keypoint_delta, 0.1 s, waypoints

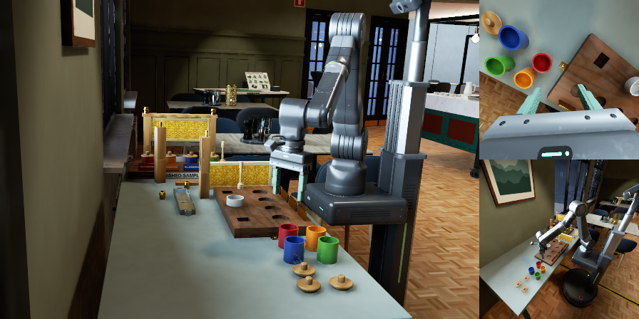R 151 370 1269, 0 100 1, -75 -1 66, 72. Base. Camera 503, 1 22 98, 100 -4 0

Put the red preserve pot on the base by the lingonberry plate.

R499506471496500494503501501 B500500500
